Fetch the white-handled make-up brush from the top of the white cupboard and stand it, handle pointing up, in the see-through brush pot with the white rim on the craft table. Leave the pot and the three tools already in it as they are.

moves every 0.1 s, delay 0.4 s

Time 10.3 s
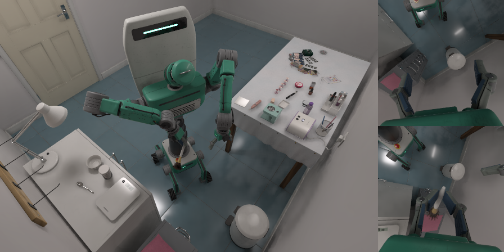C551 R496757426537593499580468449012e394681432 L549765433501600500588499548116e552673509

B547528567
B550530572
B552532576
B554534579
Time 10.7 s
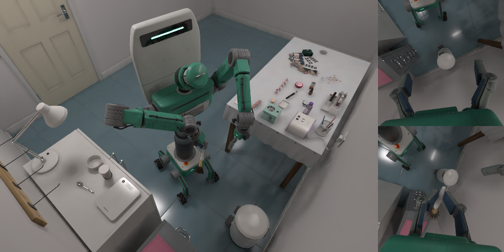C551 R526757422537593505586468461012e428680411 L578765436500600500580500560116e570673513

B555534580
B555535580
B554534579
B553533577
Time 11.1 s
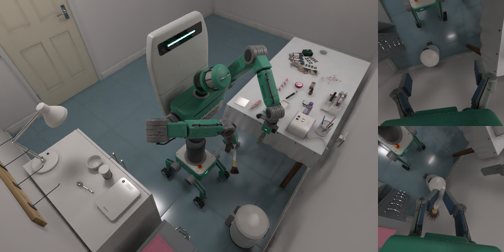C551 R572757424534593513593468482012e478680391 L619765450500600500564500577116e594673523

B551531573
B547529567
B543526562
B538523556
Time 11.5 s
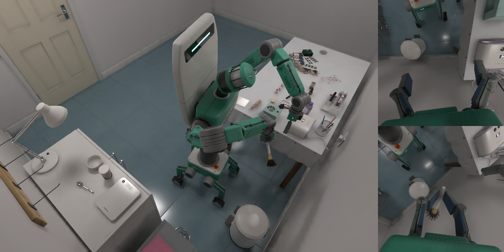C551 R619757438530593521595468505012e535680383 L658765474500600500543500590116e616673539

B533519548
B528516539
B521512530
B514508521
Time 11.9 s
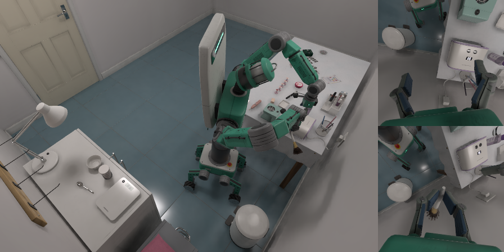C551 R653757457526593526592468523012e581680387 L684765500500600500525500597116e631673555

B508504511
hold
hold
hold
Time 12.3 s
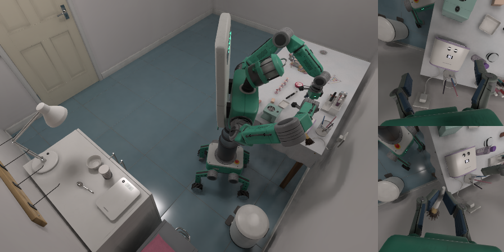C551 R668757469523593528589468532012e603681391 L695765515500600500516500599116e637673564

hold
hold
hold
hold
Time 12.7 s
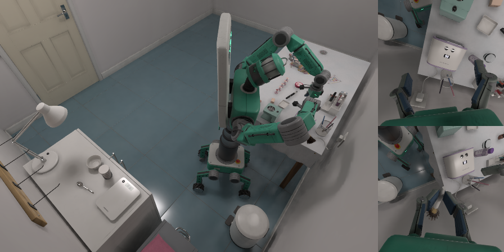C551 R668757469523593529589468532012e604681392 L696765515500600500515500599116e637673564

R509496506503503500500
R521493512507506500500
R533492517512509500500
R542490521516513500500e525511505
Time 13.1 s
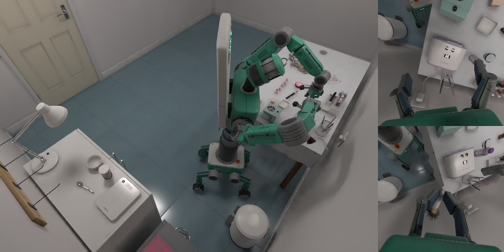C551 R668757469523593529589468532012e604681392 L696765515500600500515500599116e637673564

R546489523520517500500e526513504
R546490524522518499500e524512505
R545490523523519499500e522511507
R543491522524519499500e521510509
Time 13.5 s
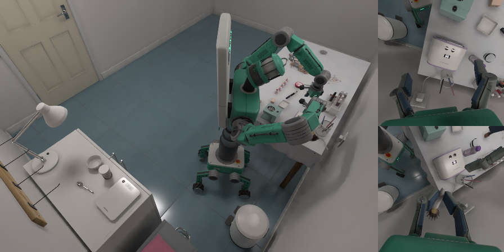C551 R682754476527587540593465514012e612683394 L696765515500600500515500599116e637673564

R543493521524519499500e522509512
R544494521523520499500e523509517
R545495522523520500500e525509523
R545497523523519500500e526509528
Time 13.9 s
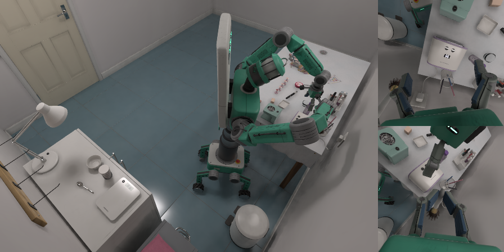C551 R702751486540571558591467476012e622688398 L696765515500600500515500599116e637673564

R545499522521517499500
R543500521518515499500
R534501517513511499500
R522501511508507499500e517514514
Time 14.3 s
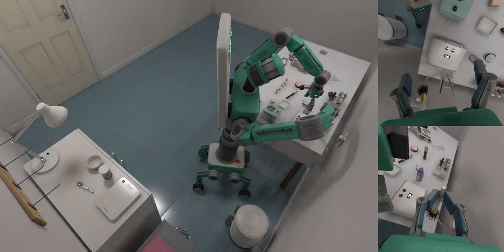C551 R723749495558550565580483442012e632691407 L696765515500600500515500599116e637673564

R510499505504504499500e510510506
R501498502e504505502
Re502504500
hold
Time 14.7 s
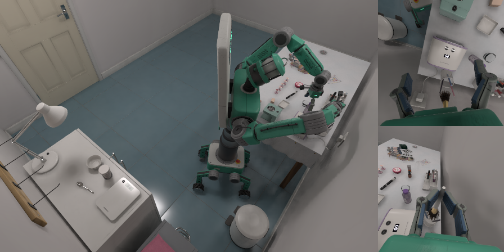C551 R738751502569537563569496428012e641697417 L696765515500600500515500599116e637673564

hold
R499509500
R499521500
R498532499
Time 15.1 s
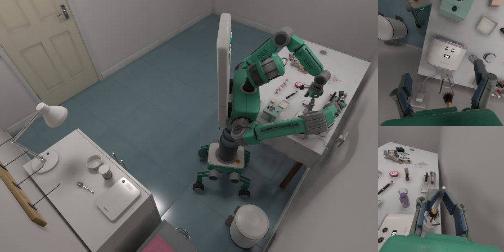C551 R739751502570536562568496427012e642697417 L696765515500600500515500599116e637673564

R498537499
R497539499
R497539499
R495539498e513527497
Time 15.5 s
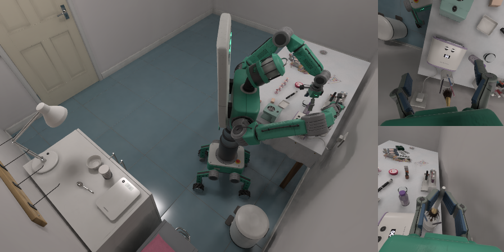C551 R739762502570536562568496427012e645702416 L696765515500600500515500599116e637673564

R494538498e512526498
R495533499e511525498
R497527499
R499520500
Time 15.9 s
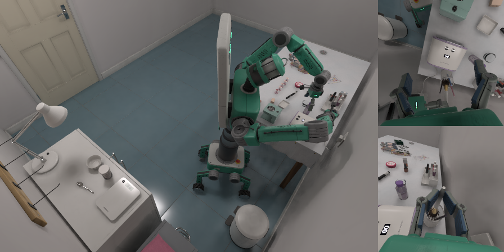C551 R738777501570535562568496427012e651713414 L696765515500600500515500599116e637673564

R499516500
R499514501
R499512500
R499506500
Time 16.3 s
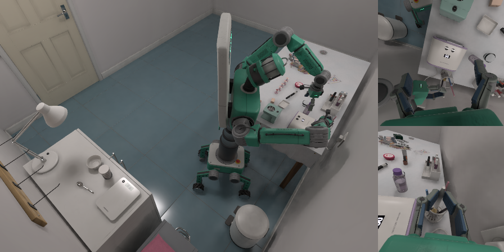C551 R737790501570535562568496427012e654722414 L696765515500600500515500599116e637673564

hold
hold
hold
R499499501500500500514
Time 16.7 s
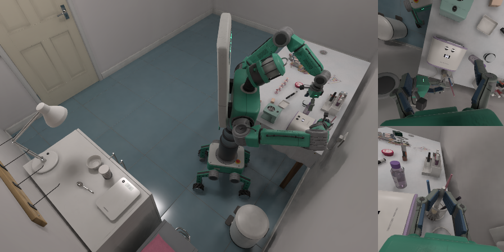C551 R737796501570535562568496427012e656727413 L696765515500600500515500599116e637673564

hold
hold
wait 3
R498497500
R495490498
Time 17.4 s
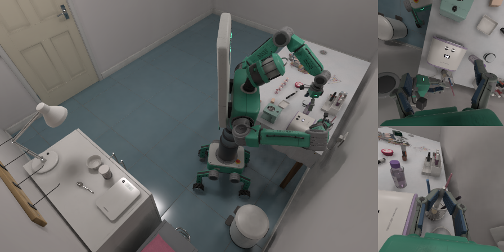C551 R737796501570535562568496427016e656727413 L696765515500600500515500599116e637673564

R492482494
R487475490
R483471486
R479469481e481472483
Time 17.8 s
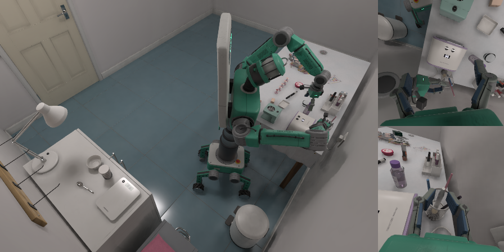C551 R736795500570536562568496427026e655725413 L696765515500600500515500599116e637673564

R475469479
R473471478
R474474478
R480480483
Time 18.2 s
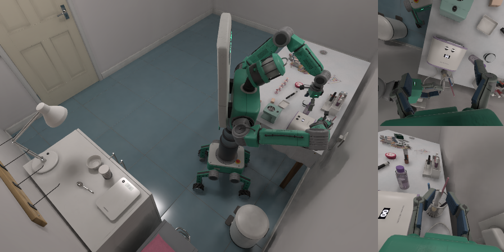C551 R731785495570535562568496426026e648714406 L696765515500600500515500599116e637673564

R486486489
R493492495
hold
hold
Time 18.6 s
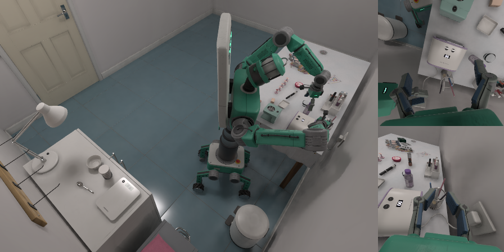C551 R720773485570535562568496426026e637704397 L696765515500600500515500599116e637673564

hold
hold
hold
hold
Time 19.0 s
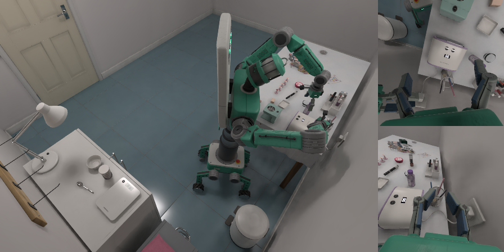C551 R717771483570535562568496427026e635703395 L696765515500600500515500599116e637673564

R499498502
hold
hold
hold
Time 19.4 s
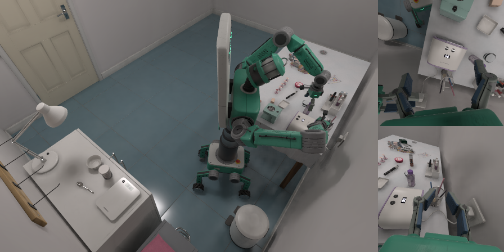C551 R717771483570535562568496427026e635703395 L696765515500600500515500599116e637673564

hold
hold
hold
hold
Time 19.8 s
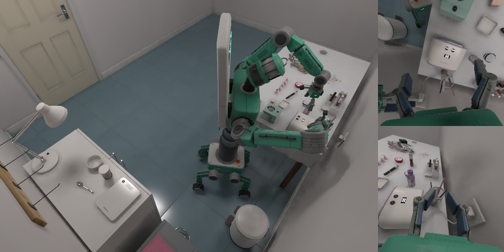C551 R717771483570535562568496427026e635703395 L696765515500600500515500599116e637673564

done
